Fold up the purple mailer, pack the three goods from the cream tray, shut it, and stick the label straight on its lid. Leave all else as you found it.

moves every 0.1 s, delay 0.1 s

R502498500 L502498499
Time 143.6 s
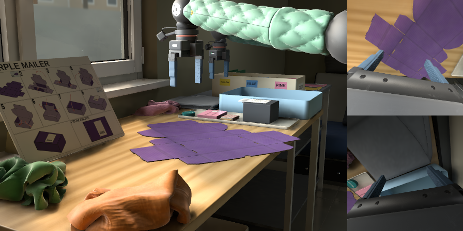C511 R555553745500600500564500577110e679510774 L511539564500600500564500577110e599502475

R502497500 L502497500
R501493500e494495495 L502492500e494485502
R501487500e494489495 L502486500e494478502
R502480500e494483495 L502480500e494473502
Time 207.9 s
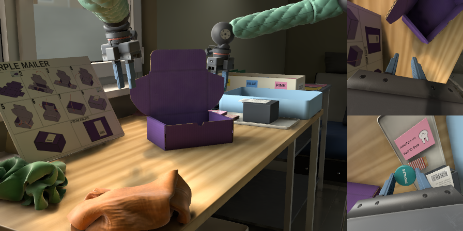C511 R547556648496600503572501570051e670467648 L467540552513599507581493441034e478471423

R540501451497512497500e522510501
R533501447498512498500e515511499
R527501443498512499500e510513497
R523500442499512499500e505515495
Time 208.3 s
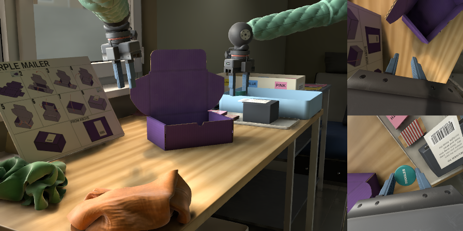C511 R562557627499600501583500556051e682470649 L467540552513599507581493441034e478471423

R519500441500511500500e499515494
R505501442502509501500
R487501447504507502500
R468501454506505503500e452515483
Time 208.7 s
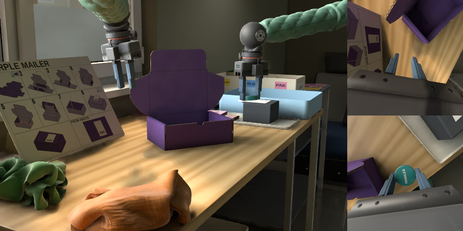C511 R566558603499600502590500543051e684475648 L467540552513599506581493441034e478471423

R455502464508502504500e443510481
R448501470508500504500e439507478
R447502474506500503500e441506475
R449504478504500502500e445506473 L502497500
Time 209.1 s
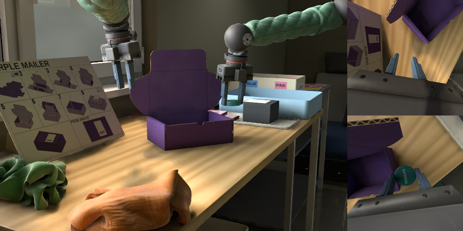C511 R546559588495599513592500540051e662480640 L467541552513599506581493441034e478472423

R453505483e452507473
R462504488e462505477
R473502492
R487501497
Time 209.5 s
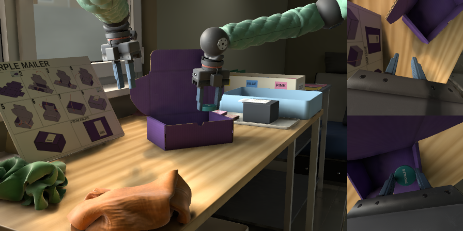C511 R527562581494599515592500540051e643482630 L467540552513599506581493441034e478472424

R496499499
hold
R502498500
hold
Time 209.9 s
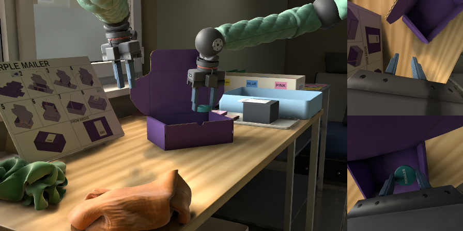C511 R525562581493599515592500540051e640482628 L467540552513599506581493441034e478472423

hold
hold
R502499500
hold
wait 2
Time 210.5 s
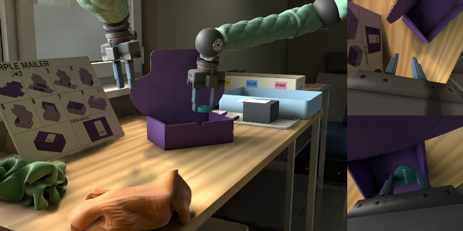C511 R525562581493599515592500540051e640482628 L467540552513599506581493441034e478472423

R502516500501500501500
R502534500
R502543499e496522484
R501538500e494517485
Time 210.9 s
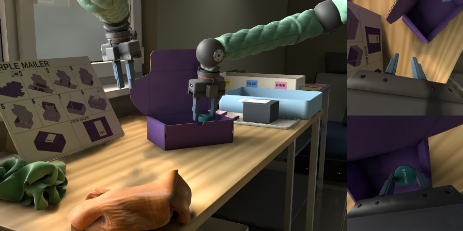C511 R525572581493599516592500540051e640486626 L467540552513599506581493441034e478472423

R502531499
R502522499
R501509500
hold
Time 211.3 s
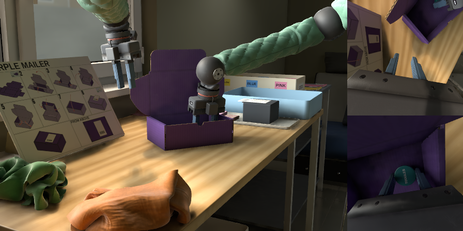C511 R525584581493598516592500540051e640492622 L467540552513599506581493441034e478471423

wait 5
R501498499
hold
hold
hold
R501498500500500500514
hold
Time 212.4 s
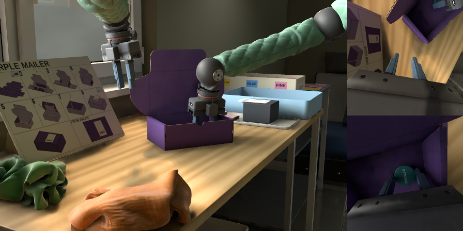C511 R525585581493598516592500540051e640493622 L467540552513599506581493441034e478471424

hold
hold
R501487499
R501468500e496487506
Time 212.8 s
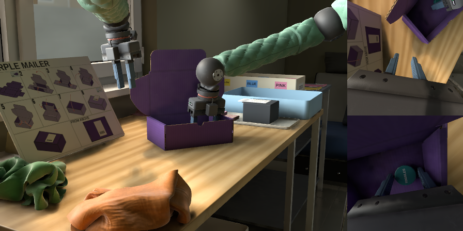C511 R525584581493598516592500540065e640493622 L467540552513599506581493441034e478471424

R502450500e496478512
R504440500e497474514
R516447503496500498518e508479517
R535464510492500496500e527488522
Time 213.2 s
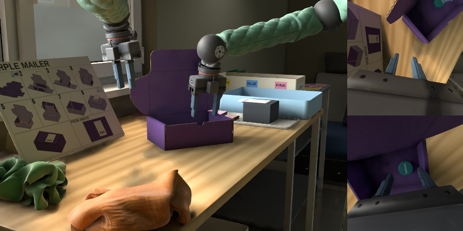C511 R526564581493598516591501540065e641484627 L467540552513599506581493441034e478472423

R553485515489500495528e543499523
R561497520490500495500e552503522
R563502522493500496500e554502520
R563501524496500498500e555499519
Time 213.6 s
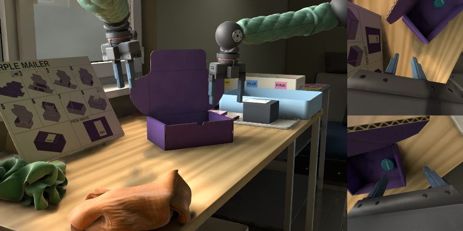C511 R547558588499600502591500540093e658481638 L467540552513599506581493441034e478472423

R556498530498502499500e553495517
R544497538499505499500e546493513
R524497548500511499500e531493509
R500497556500516500500e511495504
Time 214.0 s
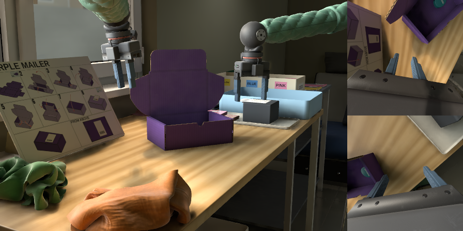C511 R568557602500600500593500536093e682479646 L467540552513599507581493441034e478471423

R482497559500519500500e493498500
R476496559500520500500e484498498
R475496558500521500500e480497498
R476495558501520500500
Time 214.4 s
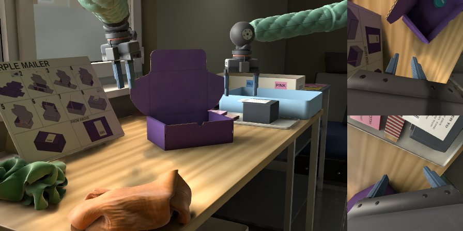C511 R560557627500600499600500508093e684477647 L467541552513599506581493441034e478472423

R477496557501520500500
R476496559501521500500
R476497557501520501500e465497493
R475498558501520501500
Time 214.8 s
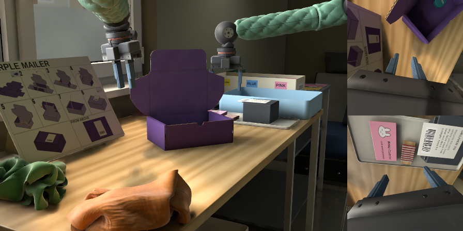C511 R550556652501600499598499478093e676476646 L467540552513599506581493441034e478471423

R479507550501517500500
R484524537501513500500
R491533521501508501500
R498531508e477514485
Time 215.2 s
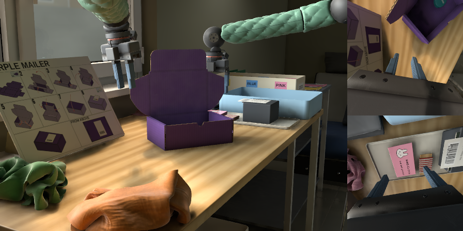C511 R541562671501600499590499457093e663476642 L467541552513599506581493441034e478471423

R502521501
hold
R501501498
hold
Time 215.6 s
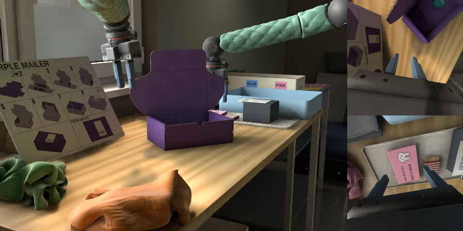C511 R541570672500600500590500456093e660480639 L467540552513599506581493441034e478471423

hold
hold
R501516499
R502533498
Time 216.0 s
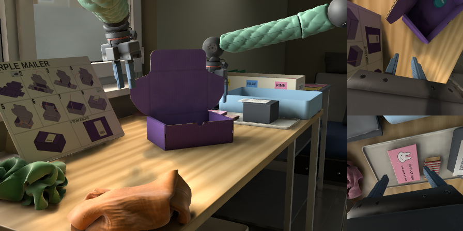C511 R541570672500600500590500456093e660480639 L467540552513599506581493441034e478471423

R502537497
R501527499
R501515498
R502504499500500500480
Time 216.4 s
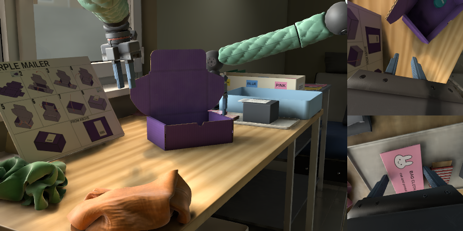C511 R541585671500600500590500456093e656487634 L467540552513599506581493441034e478471423

R502498500
hold
hold
R501496500
